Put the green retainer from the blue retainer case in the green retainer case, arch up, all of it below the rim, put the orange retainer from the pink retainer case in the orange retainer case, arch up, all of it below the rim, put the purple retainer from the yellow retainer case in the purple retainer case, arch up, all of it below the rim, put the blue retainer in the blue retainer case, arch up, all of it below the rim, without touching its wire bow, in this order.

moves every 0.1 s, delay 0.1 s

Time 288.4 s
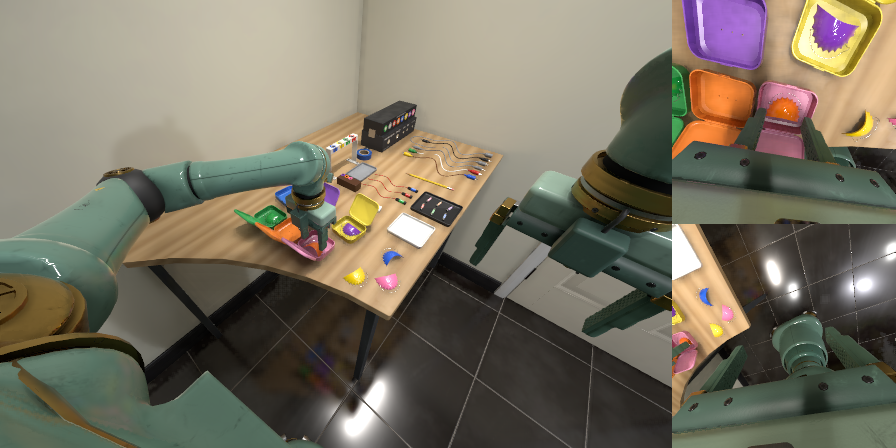C544 R560560284500600500568500426110e610500232 L491611344500600500575500434050e420557325

L500509500
L500506500
L500505499
L500505499
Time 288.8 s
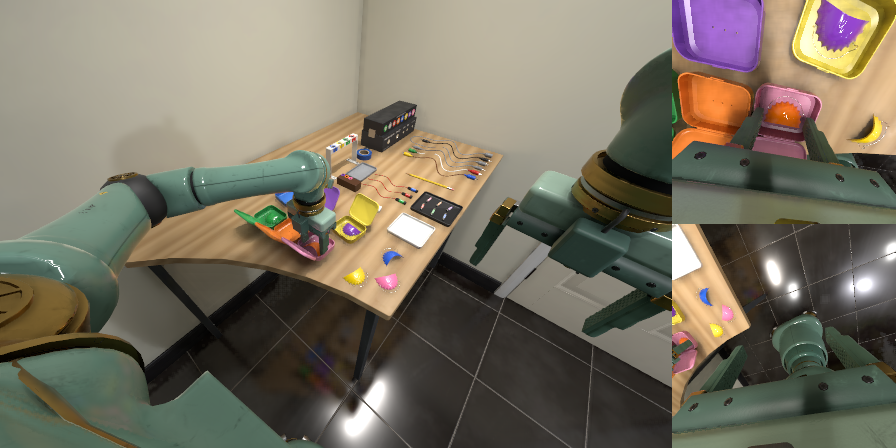C544 R560560284500600500568500426110e610500232 L491614345500600500575500434056e421559325

L500505499
L500505500
L500503500
L500502500
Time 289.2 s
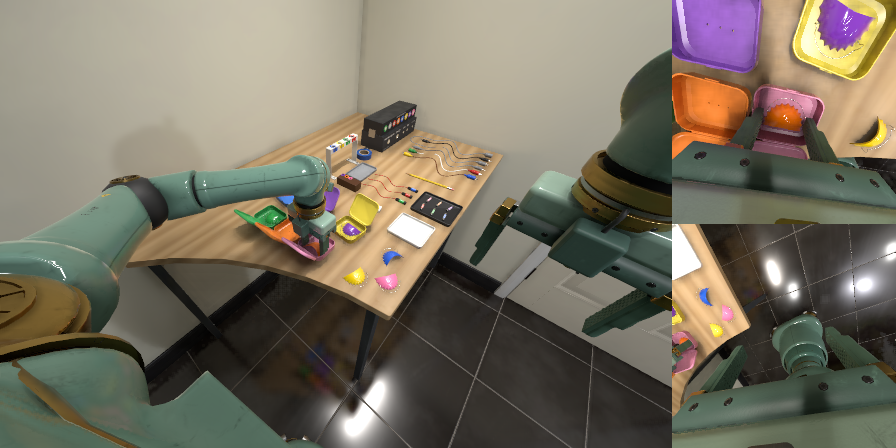C544 R560560284500600500568500426110e610500232 L491616345500600500575500434056e421560325

L499502500500500500497
hold
hold
L500502499500500500497
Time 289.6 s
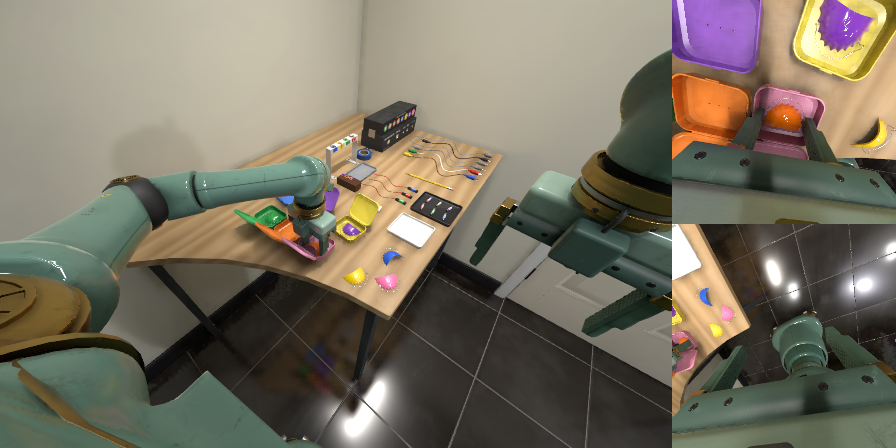C544 R560560284500600500568500426110e610500232 L491617345500600500575500434054e421561325

hold
hold
L500493499
L500484499
L500477500
